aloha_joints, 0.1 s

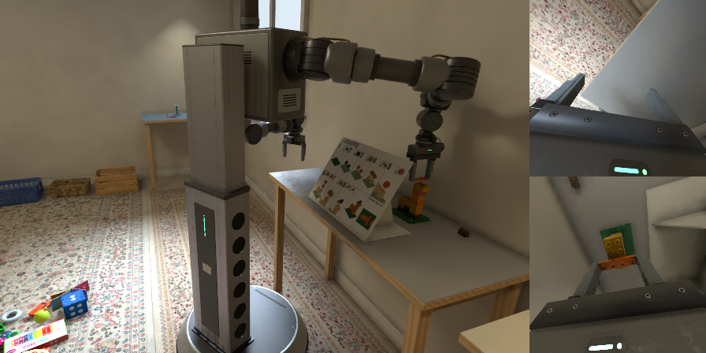R joints 75 67 -93 98 -74 -8 61, 439 -492 168, 0 0 -100, -86 50 0, 63. L joints 30 -4 -6 74 -1 -103 8, 590 195 88, 0 0 -100, 0 -100 0, 110. Torso joints 819. Base. Camera -809 -823 551, 71 62 -32, 66 -75 1
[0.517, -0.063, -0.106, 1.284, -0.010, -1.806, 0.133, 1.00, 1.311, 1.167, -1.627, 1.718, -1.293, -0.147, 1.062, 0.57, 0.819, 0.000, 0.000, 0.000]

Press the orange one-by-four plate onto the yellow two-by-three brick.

[0.517, -0.063, -0.105, 1.283, -0.010, -1.805, 0.132, 1.00, 1.304, 1.165, -1.627, 1.714, -1.284, -0.150, 1.060, 0.48, 0.819, 0.000, 0.000, 0.000]
